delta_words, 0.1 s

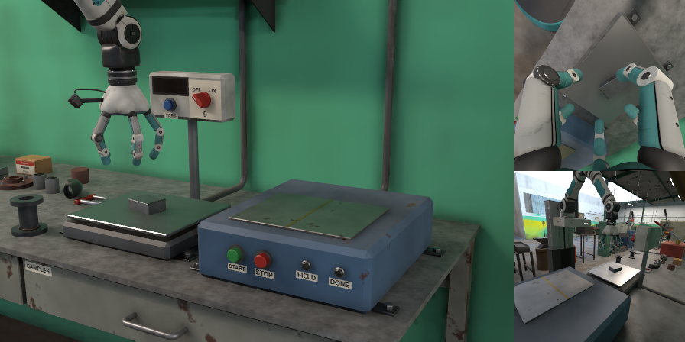R -278 270 1300, 0 100 1, 66 -1 75, 90, tips 0 -53 146, 51 -16 147, 31 43 146, -31 43 146, -50 -16 146. Camera 465, 0 23 97, 100 1 0

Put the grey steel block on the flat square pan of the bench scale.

R left 5 up 9 near 8 tipaway 0 open 1t500500500i500500500m501500500r499501500l500500500
